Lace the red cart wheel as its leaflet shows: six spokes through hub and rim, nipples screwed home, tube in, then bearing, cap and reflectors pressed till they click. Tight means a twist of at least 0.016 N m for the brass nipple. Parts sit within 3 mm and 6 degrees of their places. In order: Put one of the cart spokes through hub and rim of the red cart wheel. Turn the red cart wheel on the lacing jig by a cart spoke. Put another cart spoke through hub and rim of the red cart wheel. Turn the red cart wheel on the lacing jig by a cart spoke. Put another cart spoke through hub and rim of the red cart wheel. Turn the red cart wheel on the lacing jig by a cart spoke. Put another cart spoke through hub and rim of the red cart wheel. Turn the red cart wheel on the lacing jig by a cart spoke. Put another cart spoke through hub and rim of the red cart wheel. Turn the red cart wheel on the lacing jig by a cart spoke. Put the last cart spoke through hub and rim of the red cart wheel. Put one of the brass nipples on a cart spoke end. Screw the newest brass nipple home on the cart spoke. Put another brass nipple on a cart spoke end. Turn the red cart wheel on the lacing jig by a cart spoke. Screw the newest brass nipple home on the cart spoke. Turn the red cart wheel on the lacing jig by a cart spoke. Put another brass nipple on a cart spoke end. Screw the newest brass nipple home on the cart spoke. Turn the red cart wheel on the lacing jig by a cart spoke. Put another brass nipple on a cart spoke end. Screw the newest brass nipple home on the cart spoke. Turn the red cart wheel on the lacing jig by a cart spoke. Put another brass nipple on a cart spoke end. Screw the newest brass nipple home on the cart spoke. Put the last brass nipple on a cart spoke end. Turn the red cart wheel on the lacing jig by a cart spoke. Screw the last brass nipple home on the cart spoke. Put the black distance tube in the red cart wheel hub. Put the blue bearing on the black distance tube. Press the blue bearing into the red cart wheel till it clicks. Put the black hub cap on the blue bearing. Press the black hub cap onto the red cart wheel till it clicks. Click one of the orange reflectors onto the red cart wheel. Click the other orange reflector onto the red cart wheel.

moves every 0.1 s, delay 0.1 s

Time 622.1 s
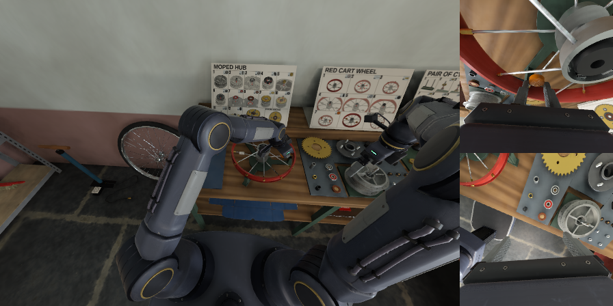C552 R616615327500600500590500543110e567530271 L568649369547585522458500591031e488558314 E505552

hold
L499502499
L499500499
L499498499
L499497499
hold
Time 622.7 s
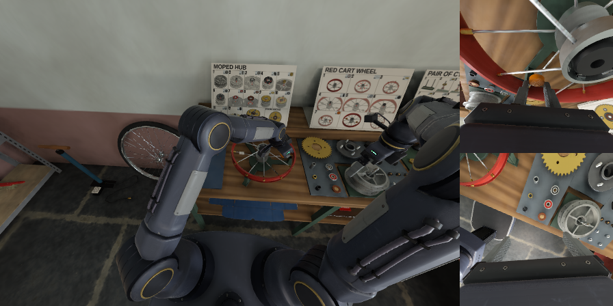C552 R616615326500600500590500543110e567530271 L568648369547586522458500591031e488558313 E505552

hold
L499498499
L499499499500500500514
L499499499500500500511
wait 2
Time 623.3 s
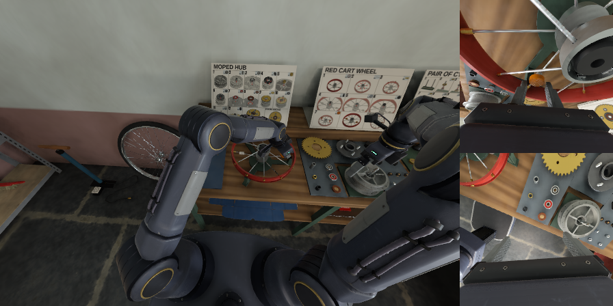C552 R616615326500600500590500543110e567530271 L568648369547586522458500591045e488558314 E505552

hold
hold
L499498499
L499488499
L499477499
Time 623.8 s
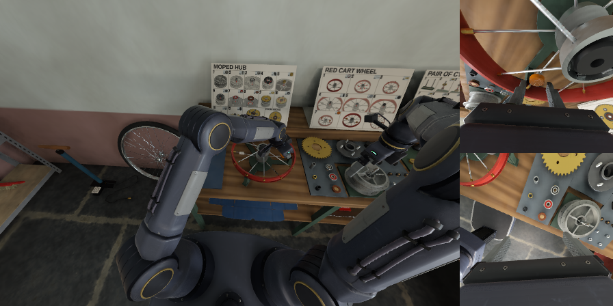C552 R616615326500600500590500543110e567530271 L568646369547586522458500591042e488557313 E505552

L498473499
L495473499
L480472497
L463474496500500500506
